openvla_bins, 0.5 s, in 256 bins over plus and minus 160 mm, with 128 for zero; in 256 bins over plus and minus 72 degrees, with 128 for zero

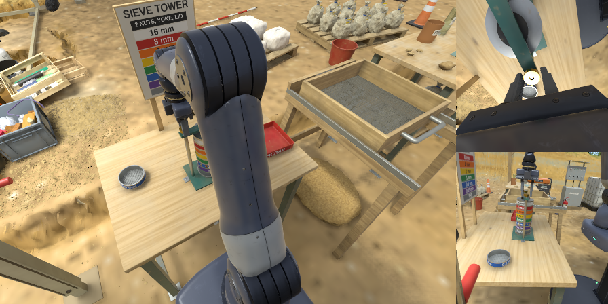R -143 -77 732, 0 66 75, 40 69 -60, 35. Base. Camera 779, 0 -65 -76

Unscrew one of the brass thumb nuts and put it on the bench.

128 126 127 128 114 111 0 128 128 128
